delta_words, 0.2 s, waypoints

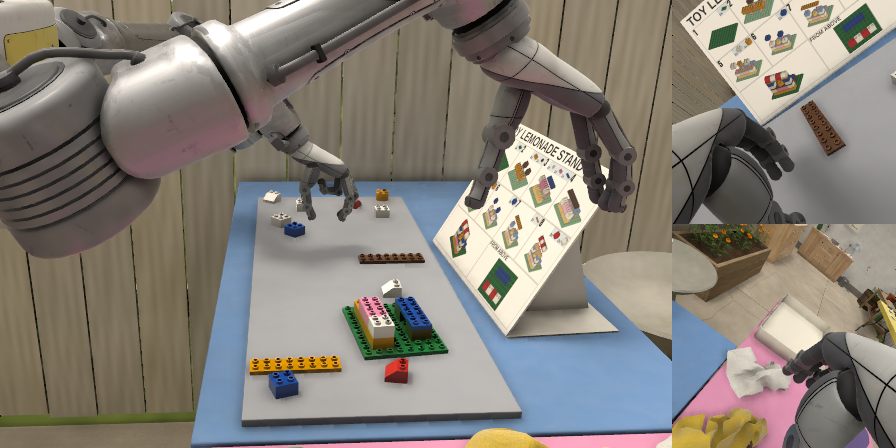R 192 186 617, 0 100 0, 100 0 8, 104, tips 9 -10 133, 25 112 135, 7 113 135, -11 113 131. L -8 447 1310, 0 100 0, -99 0 -15, 42, tips 14 -22 134, 25 -79 135, 7 -80 135, -11 -43 71. Base. Camera 538, 1 34 94, 100 -2 0

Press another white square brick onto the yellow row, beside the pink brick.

R right 0 L left 14 down 4 away 62 cw 1 open 1t500501500m500499500r500500500 B500500500
